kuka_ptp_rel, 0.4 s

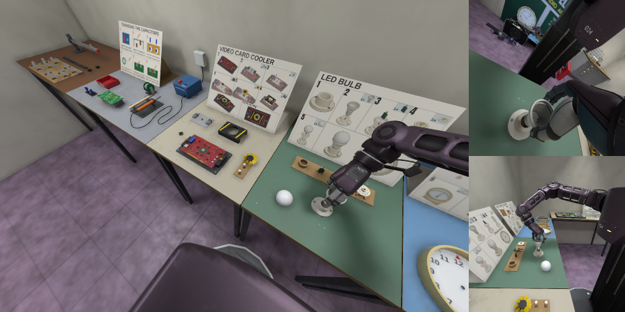R joints 105 28 -129 84 142 -80 -125, 432 -119 104, 0 0 -100, -94 34 0, 48, tips 14 7 105, 20 67 105, 5 67 106, -8 36 47, -18 35 43. Torso joints 615. Base. Camera 114 38 548, 50 32 -80, 54 -84 0

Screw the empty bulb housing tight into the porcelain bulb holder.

PTP_REL {A1 -1.21, A2 -0.21, A3 0.13, A4 -0.45, A5 -0.63, A6 0.61, A7 -0.18}
GRIP(32.8)
SET_thumb({thumb_x -1.8, thumb_y 0.0, thumb_z -0.2})
SET_index({index_x 0.7, index_y -1.0, index_z -0.1})
